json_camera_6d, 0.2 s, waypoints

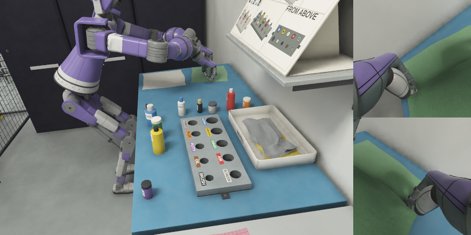R 188 -230 1462, 8 85 52, 100 -7 -4, 0, tips 13 46 121, 23 47 125, 4 51 124, -13 47 121. L 193 -334 1619, 9 85 52, -99 11 -1, 0, tips 13 -38 124, 17 -51 125, 4 -49 124, -12 -47 122. Base. Camera 597, -8 -85 -52
{"right": {"position": [0.188, -0.230, 1.462], "rotation": [-0.001, -0.521, 0.854, 0.997, -0.066, -0.039], "gripper": 0.000, "thumb": [0.013, 0.046, 0.121], "index": [0.023, 0.047, 0.125], "middle": [0.004, 0.051, 0.124], "ring": [-0.013, 0.047, 0.121]}, "left": {"position": [0.193, -0.334, 1.619], "rotation": [0.064, 0.517, -0.854, -0.994, 0.106, -0.010], "gripper": 0.000, "thumb": [0.013, -0.038, 0.124], "index": [0.017, -0.051, 0.125], "middle": [0.004, -0.049, 0.124], "ring": [-0.012, -0.047, 0.122]}, "base": [0.000, 0.000, 0.000]}

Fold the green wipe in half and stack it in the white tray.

{"right": {"position": [0.187, -0.235, 1.459], "rotation": [-0.001, -0.521, 0.854, 0.997, -0.067, -0.039], "gripper": 0.000, "thumb": [0.017, 0.058, 0.116], "index": [0.019, 0.035, 0.119], "middle": [0.004, 0.047, 0.122], "ring": [-0.013, 0.047, 0.122]}, "left": {"position": [0.193, -0.343, 1.614], "rotation": [0.063, 0.517, -0.854, -0.994, 0.107, -0.009], "gripper": 0.001, "thumb": [0.018, -0.058, 0.115], "index": [0.019, -0.037, 0.119], "middle": [0.005, -0.043, 0.121], "ring": [-0.012, -0.047, 0.122]}, "base": [0.000, 0.000, 0.000]}
